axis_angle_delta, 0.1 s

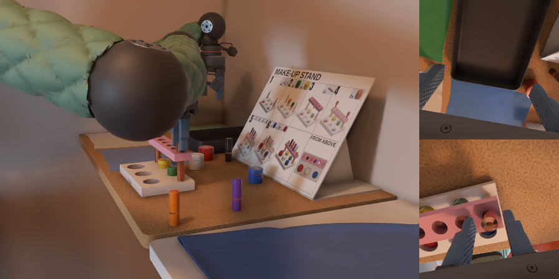R 626 -194 113, 0 0 -100, 0 -100 0, 36. L 859 174 174, 0 0 -100, 0 -100 0, 110. Base. Camera 282 -1177 354, 38 90 -22, 92 -39 0

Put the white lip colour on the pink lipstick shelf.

right position: 0.1 0.0 1.0
left position: 0.0 0.0 0.0; rotation: -0.79 0.61 0.03 0.1
